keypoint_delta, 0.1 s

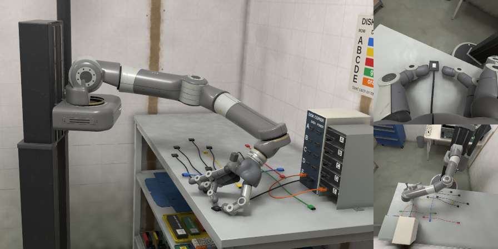R 123 601 1314, -61 73 -31, -57 -13 81, 27, tips 0 -26 158, 30 120 161, 0 24 160, -30 128 154. Base. Camera 613, 1 26 97, 100 -5 0

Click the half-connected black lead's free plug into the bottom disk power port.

R500489500498499502502501495t500500500i500503497m500500500r500498501 B500500500
